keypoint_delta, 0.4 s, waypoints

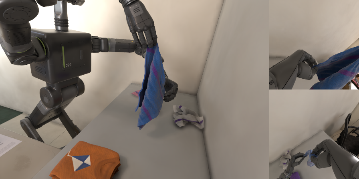R 66 47 555, 41 79 46, 31 36 -88, 0, tips 16 44 122, 20 57 125, 4 55 124, -12 52 122, -28 53 109. L 157 267 593, -49 23 -84, -86 4 51, 0, tips 16 -43 122, 21 -58 125, 4 -54 123, -13 -53 122, -28 -55 109. Base. Camera 1304, 4 40 92, 100 -9 0

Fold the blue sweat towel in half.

R496496482493504500502503493t502515493i499488495m500496498r500500500l500500500 L493471516515522499516521501t502487494i499511496m500502499r500500500l500500500 B500500500
